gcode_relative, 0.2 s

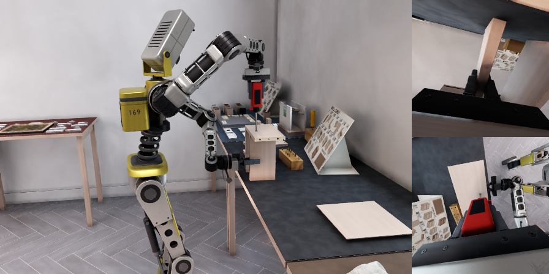R 459 -62 1194, 0 0 -100, -100 9 0, 42. L 461 -63 896, 99 -17 1, 17 99 0, 16. Base. Camera -107 -1569 1432, 21 94 -25, 97 -22 -3

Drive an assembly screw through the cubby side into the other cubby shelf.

T1 G91 G1 X0.0 Y0.0 Z0.0 A0.0 B0.0 C0.0 S32.0
T2 G91 G1 X0.0 Y0.0 Z0.0 A0.0 B0.0 C0.0 S0.4
